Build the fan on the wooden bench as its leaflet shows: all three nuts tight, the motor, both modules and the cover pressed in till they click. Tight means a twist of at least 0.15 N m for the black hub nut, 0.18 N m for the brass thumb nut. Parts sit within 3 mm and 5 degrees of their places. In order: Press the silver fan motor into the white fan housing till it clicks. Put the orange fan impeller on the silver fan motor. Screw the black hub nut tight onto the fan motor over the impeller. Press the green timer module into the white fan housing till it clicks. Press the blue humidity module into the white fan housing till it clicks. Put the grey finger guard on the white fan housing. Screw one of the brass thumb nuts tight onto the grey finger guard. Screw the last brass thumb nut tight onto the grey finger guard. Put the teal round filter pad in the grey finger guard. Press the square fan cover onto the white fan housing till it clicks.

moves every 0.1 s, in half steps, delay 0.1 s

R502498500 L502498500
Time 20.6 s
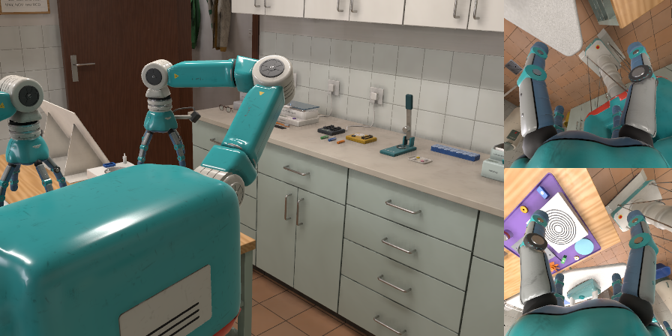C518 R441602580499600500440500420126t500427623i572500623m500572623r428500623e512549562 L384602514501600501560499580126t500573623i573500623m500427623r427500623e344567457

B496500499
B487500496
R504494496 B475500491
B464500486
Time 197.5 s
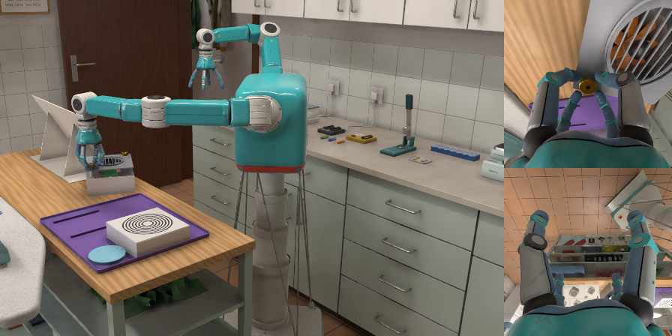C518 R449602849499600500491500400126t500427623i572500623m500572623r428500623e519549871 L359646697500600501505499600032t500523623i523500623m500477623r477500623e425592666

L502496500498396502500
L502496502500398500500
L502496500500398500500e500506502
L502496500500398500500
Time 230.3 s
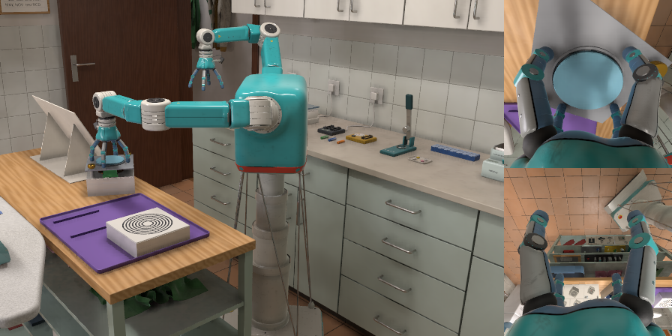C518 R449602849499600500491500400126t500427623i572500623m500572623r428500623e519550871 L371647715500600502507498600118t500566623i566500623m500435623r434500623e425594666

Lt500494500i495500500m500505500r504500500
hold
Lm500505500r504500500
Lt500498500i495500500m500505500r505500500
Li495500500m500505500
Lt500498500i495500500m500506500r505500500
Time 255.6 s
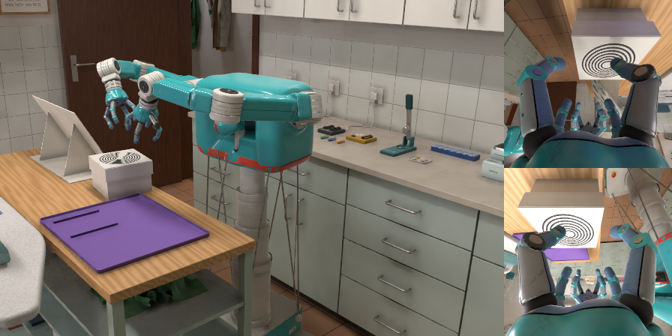C518 R380618738528587459593464489084t500452623i548500623m500549623r451500624e382586829 L404618703472587541476535409084t500549623i548500623m500451623r451500623e481582645

done
